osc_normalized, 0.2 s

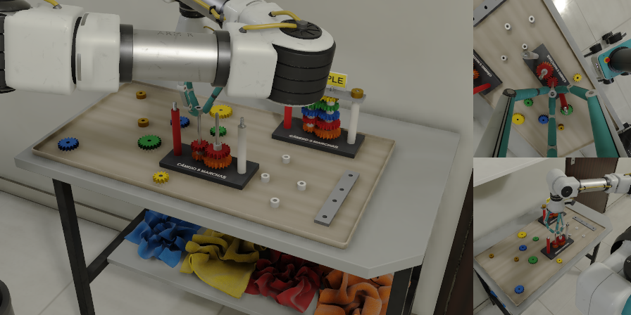R 493 -201 151, 0 0 -100, -52 85 0, 13, tips 0 -12 199, 11 7 199, -12 7 199. Base. Camera -379 -822 739, 71 43 -55, 52 -85 0

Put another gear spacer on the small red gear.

[0.001, -0.001, -0.177, 0.000, 0.000, 0.000, 1.00, 0.000, 0.000, 0.000, 0.000, 0.000, 0.000, 0.000, 0.000, 0.000, 0.000, 0.000, 0.000]
